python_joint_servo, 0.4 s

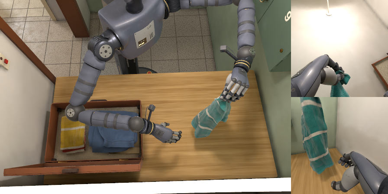R joints 33 59 -39 113 68 -39 38, 545 -176 265, 8 60 -80, 97 15 21, 60, tips 15 9 124, 21 84 125, 4 84 125, -13 84 122, -27 86 109. L joints 107 42 -105 92 38 20 77, 609 2 547, 23 -83 -51, -37 41 -83, 0, tips 16 -40 125, 22 -54 127, 7 -51 125, -12 -47 122, -27 -49 109. Torso joints 797. Base. Camera 662 -431 1402, -28 21 -94, 65 76 -2
right.servo_j([0.584, 1.029, -0.688, 1.964, 1.184, -0.675, 0.670])
right.gripper.move(0.060)
right.move_thumb(0.015, 0.009, 0.124)
right.move_index(0.021, 0.084, 0.125)
right.move_middle(0.004, 0.084, 0.125)
right.move_ring(-0.013, 0.084, 0.122)
right.move_little(-0.027, 0.086, 0.109)
left.servo_j([1.875, 0.729, -1.827, 1.606, 0.663, 0.343, 1.351])
left.gripper.move(0.000)
left.move_thumb(0.016, -0.040, 0.125)
left.move_index(0.022, -0.054, 0.127)
left.move_middle(0.007, -0.051, 0.125)
left.move_ring(-0.012, -0.047, 0.122)
left.move_little(-0.027, -0.049, 0.109)
torso.move(0.797)
base.move(0.000, 0.000, 0.000)

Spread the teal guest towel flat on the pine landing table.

right.servo_j([0.568, 1.007, -0.718, 1.862, 1.362, -0.624, 0.578])
right.move_ring(-0.013, 0.085, 0.122)
left.servo_j([1.944, 0.726, -1.942, 1.543, 0.580, 0.619, 1.478])
left.move_thumb(0.022, -0.085, 0.096)
left.move_index(0.018, -0.024, 0.111)
left.move_middle(0.005, -0.039, 0.118)
left.move_little(-0.028, -0.050, 0.109)
base.move(0.000, 0.000, 0.001)
